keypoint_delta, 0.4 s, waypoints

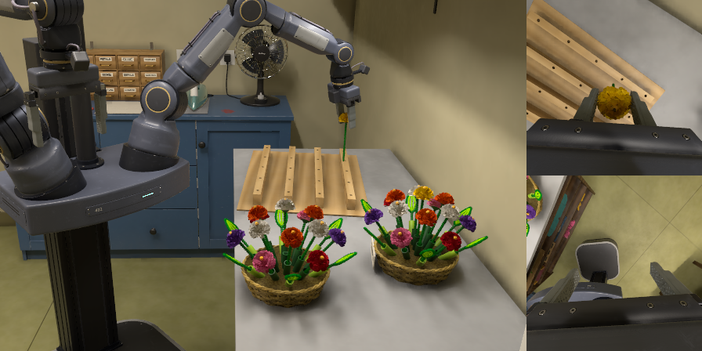R -345 308 943, 0 100 0, -73 0 -69, 110. L 271 475 1620, 19 98 9, 43 0 -90, 47. Base. Camera 1512, 1 38 93, 100 -2 0

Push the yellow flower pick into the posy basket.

R500500500500500500500500500 L452455364495501512500501493 B500500500
